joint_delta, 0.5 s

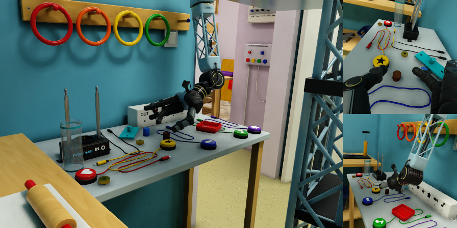R joints 24 83 -3 111 83 58 -115, 470 35 65, 12 84 -53, 99 -8 10, 63, tips 0 -44 176, 30 118 163, 0 43 178, -30 124 157. Torso joints 774. Camera -216 812 370, 63 -73 -25, -75 -66 3

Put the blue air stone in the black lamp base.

R592515595638866550330507t500496500i500505496m500503500r500500500 T501
